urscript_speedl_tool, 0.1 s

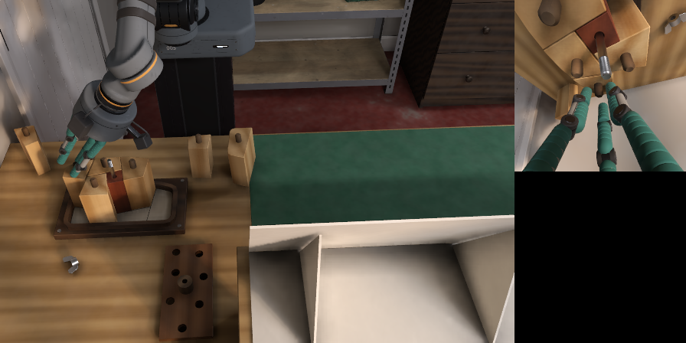R -376 735 724, -57 82 3, 38 30 -87, 27. Base. Camera 1718, 0 73 69, 100 1 0

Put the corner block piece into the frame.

speedl(in_tool([-0.012, -0.008, -0.038, 0.00, 0.00, 0.00]), a=5)
rq_move(202)
set_base([0.000, 0.000, 0.00])
